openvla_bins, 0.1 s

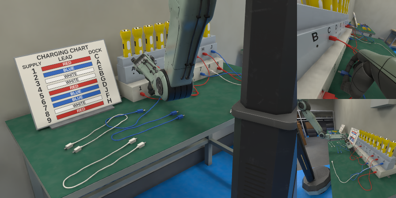R 45 -26 1483, -14 70 70, 87 -25 43, 1, tips 23 41 128, 26 67 130, 8 54 76, -14 52 67. Base. Camera 599, -7 -91 -40

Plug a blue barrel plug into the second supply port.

128 128 129 128 127 127 0 128 127 128 128 128 128 128 128 128 128 128 128 128 128 128
